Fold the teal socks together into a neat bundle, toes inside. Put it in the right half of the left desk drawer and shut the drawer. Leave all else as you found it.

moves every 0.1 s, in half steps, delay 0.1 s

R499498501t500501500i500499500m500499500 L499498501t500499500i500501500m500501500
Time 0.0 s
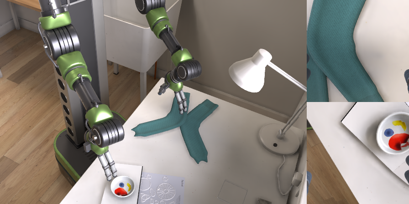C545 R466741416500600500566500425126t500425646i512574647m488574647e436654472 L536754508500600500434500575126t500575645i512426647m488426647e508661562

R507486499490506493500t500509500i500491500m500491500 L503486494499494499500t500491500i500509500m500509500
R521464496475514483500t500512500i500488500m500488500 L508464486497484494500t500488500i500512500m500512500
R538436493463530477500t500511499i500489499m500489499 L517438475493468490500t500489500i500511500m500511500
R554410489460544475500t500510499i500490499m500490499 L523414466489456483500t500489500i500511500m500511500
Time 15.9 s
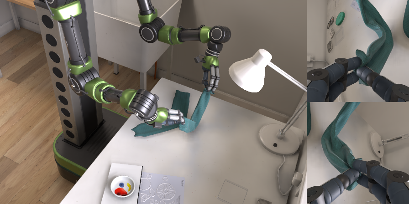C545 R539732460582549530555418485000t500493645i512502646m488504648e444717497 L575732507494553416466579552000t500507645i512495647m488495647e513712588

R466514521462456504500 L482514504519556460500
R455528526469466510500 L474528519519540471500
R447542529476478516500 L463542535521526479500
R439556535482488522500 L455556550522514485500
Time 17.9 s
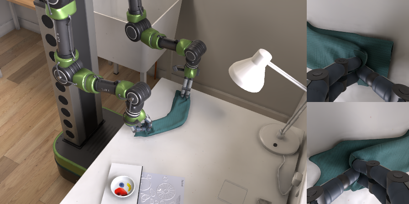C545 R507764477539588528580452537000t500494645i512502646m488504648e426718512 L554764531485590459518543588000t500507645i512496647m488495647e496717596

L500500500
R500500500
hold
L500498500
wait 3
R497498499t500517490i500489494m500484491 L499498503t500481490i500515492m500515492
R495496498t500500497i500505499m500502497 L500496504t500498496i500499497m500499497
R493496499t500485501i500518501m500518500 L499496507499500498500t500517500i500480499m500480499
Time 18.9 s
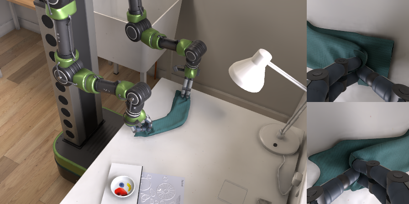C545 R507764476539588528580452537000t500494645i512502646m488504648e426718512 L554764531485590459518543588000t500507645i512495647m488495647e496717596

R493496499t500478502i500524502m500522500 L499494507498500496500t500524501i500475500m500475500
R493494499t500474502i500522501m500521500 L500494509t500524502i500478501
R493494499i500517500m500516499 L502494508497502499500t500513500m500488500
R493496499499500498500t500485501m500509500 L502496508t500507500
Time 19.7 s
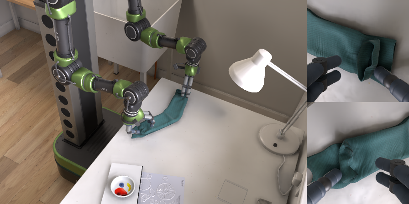C545 R505762476540587527579452538046t500469644i512532646m488532647e425718513 L555762533485589458520544587045t500531645i512469647m488469646e495717597

R497460499496510486500 L501456502487492491500
R503456496497524484500t500495501 L505454497482478491500t500500499
R506466493499538485500t500504500 L506466495481464493500t500498500
R511480490501554484500t500507500 L511480490480446496500
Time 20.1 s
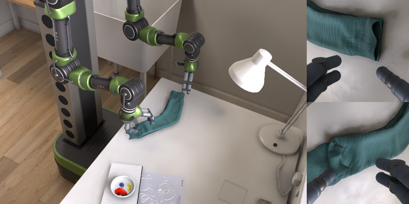C545 R505757475547585523578448534056t500459646i512532646m488532647e422717515 L555756533492587452517549586049t500535646i512469647m488469646e493718599

R514488487502566481500 L516488488479434497500t500498500
R513492485503580479500 L519492489474420497500
R512492483506590475500 L521492492471408498500
R507492481512600474500 L518494496468398502500
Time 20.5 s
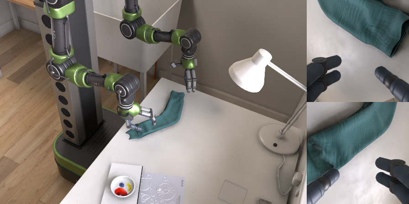C545 R508754472561579503579439503050t500466646i512532646m488532647e418716519 L559753531514580442487559579046t500532646i512469647m488469646e489718603

R502494481517606474500 L518494500468394508500
R499494483523610478500 L515494504470392516500
R496496486529610482500 L512496507471392523500
R490498489534608484500 L507498510471390527500
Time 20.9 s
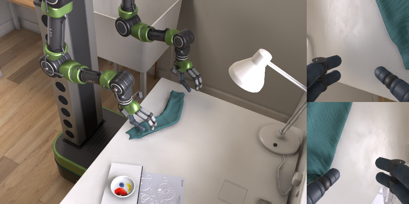C545 R509753468563571469555431454050t500466646i512532646m488532647e411714522 L563752530547571448444570545046t500532645i512469647m488469646e483718608

R487500495538606487500 L501500513473392532500
R485500501543606488500 L493500514473394537500
R483498506546604489500 L489500514476396542500
R484500512549602492500 L482502513477398546500
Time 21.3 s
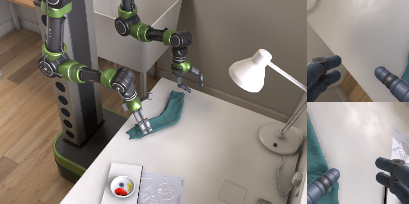C545 R507753466542576450506443418050t500466646i512532646m488532647e410714521 L564752532561575473421560487046t500532645i512469647m488469646e483718608

R482502517553600495500 L478502510478400552500
R484502523558596497500 L473502508480402556500
R487502528559592499500 L469502506481408558500
R489504529558582501500 L468504502484418556500
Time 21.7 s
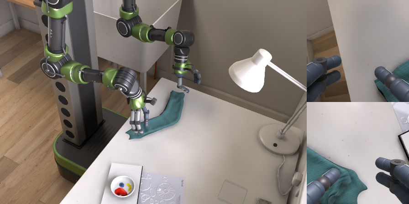C545 R504753469516590459452470417050t500466646i512532646m488532647e413715520 L560753535545589496432531434046t500532645i512469647m488469646e485718606

R492506530554572501500 L469504499487428552500
R494510525547560502500 L471510498489440547500
R495518522538548502500 L475518499490450540500
R497536517527534501500 L480536500493464528500
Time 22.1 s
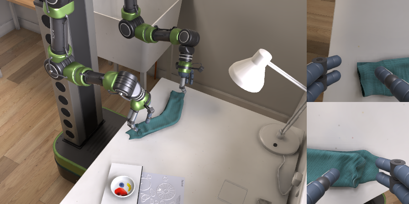C545 R502755474502599487419494442050t500466646i512532646m488532647e417716519 L554754535515599502464507407046t500532645i512469647m488469646e488718603

R497552512518522500500 L489552501495476518500
R496556506509512500500 L494556501
R497548504 L496548502
R498530501 L498530501
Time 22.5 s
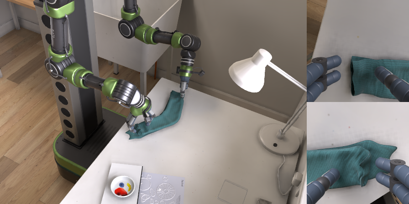C545 R502762477500600500410500456050t500466646i512532646m488532647e417716520 L552762534500600500480500402046t500532645i512469647m488469646e487718604

L498514501500500500500
hold
hold
R492486497499496503500t500497500i500503500m500503500 L493482499t500498500i500503499m500503500
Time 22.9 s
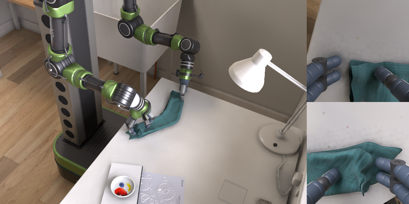C545 R502765477501600500410501457049t500466645i512533646m488533647e416716520 L551765534500600499481499402046t500532645i512469647m488469646e487718604

R487468491498492501500 L484466499t500496499i500504499
R478472482500484500500t500497500 L474468492502502499500t500498500i500502500m500502500
R472490478500480500500t500499500m500501500 L467490491502504499500t500495499i500504499m500504499
R476516482500484500500 L474516492t500500501i500500501m500501500
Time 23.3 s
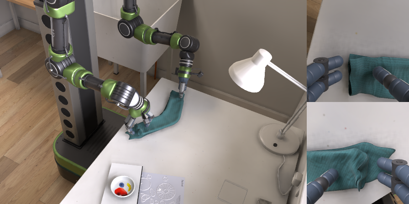C545 R500762476501600500412501453054t500464645i512535646m488535647e417716521 L549762534500600500480500402041t500529645i512472646m488471646e486718605

R485530492 L485532496t500501501m500500501
R495526498 L496526500m500499501
R498514501 L498514501i500499500m500499500
hold
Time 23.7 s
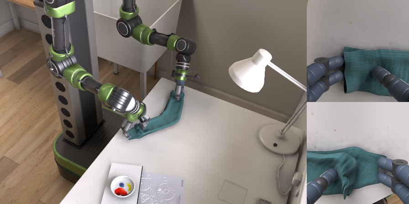C545 R497765473501600501415501447055t500463645i512535646m488535647e418716522 L546765533500600500479500402039t500528645i512472647m488472647e485718606

hold
Rt500501501 Lt500502500
R498506501t500504500i500496500m500496500
R501506502t500505500i500495500m500495500 Lt500503501
R502508504m500495500
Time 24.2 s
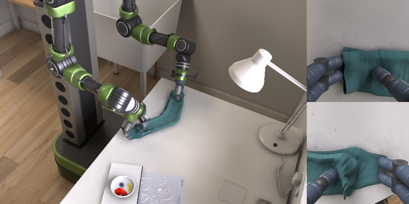C545 R497765473502600501415502447054t500464645i512535646m488534647e418716522 L546765533500600499479499402040t500528645i512471647m488471647e485718606

R504508505t500505500i500495500m500495500
R504508505i500495500m500495500 Lt500503501
R504508505t500504501m500495500
R504508505t500504501i500495500m500495500
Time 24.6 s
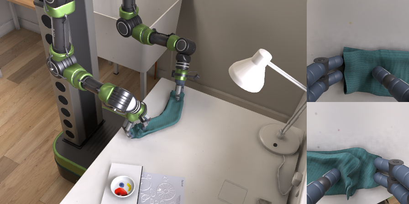C545 R498765474502600501415502447044t500468645i512529646m488528647e418716521 L546765533500600499479499402040t500529645i512471647m488471647e485718606

R504508505t500504501i500496500m500495500
R504508505t500504500i500496500m500495500 Lt500504501
R504508505t500504500i500496500m500495500
R504508505t500504500i500496500m500495500
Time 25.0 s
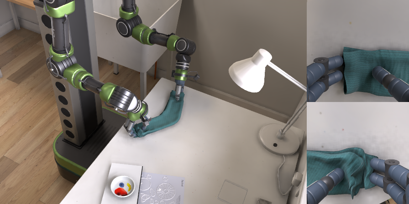C545 R499765475502600501416502447033t500473645i512525646m488523647e418716521 L546765533500600499479499402040t500529645i512471647m488471647e485718606

R504508505t500503501i500496500m500495500
R504508505t500503501i500496500m500495500
R504508505t500503501i500496500m500495500
R504508505t500503501i500496500m500495500 Lt500504501
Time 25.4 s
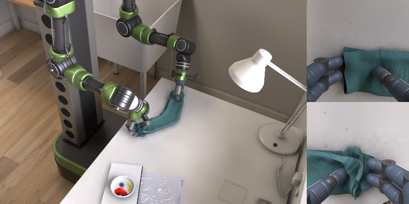C545 R500765475502600501415502447025t500478645i512521646m488518647e418716520 L546765533500600499479499402040t500529645i512471647m488471647e485718606

R504508505t500503501i500496500m500494500
R504508505t500503501i500496500m500494500 Lt500505502
R504508505t500503501i500496500m500494500
R504508505t500503501i500496500m500494499
